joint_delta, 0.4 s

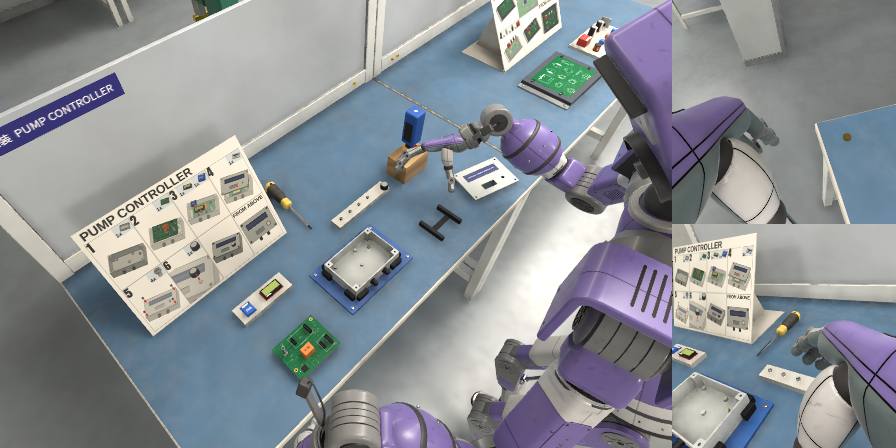R joints 30 27 0 110 63 -72 23, 483 -148 161, -6 70 -71, 100 9 0, 96, tips 15 -25 115, 22 119 116, 4 119 117, -12 120 114. L joints 21 31 39 115 15 -107 67, 362 528 162, 32 -22 -92, -2 -97 23, 72, tips 15 12 123, 15 -106 124, 6 -44 74, -10 -40 66. Torso joints 476. Base. Camera 214 596 1006, 35 -48 -80, -82 -57 -2

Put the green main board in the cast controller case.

R499500501500501501499500t501500500i500500500m500499500r500499500 L641360285416228475458501t500500500i500500500m500500500r500500500 B500500500
